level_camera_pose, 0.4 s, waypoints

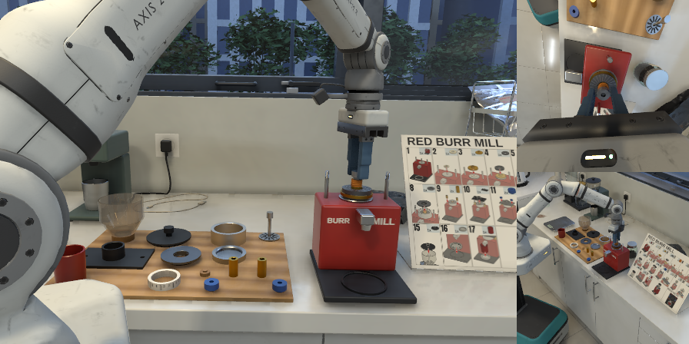R 200 151 726, 0 100 0, -25 0 97, 28. Base. Camera 1158, 0 21 98, 100 -2 0
R550538432500600500475500597028 B500500500

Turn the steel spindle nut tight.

R550538432500600501475500597011
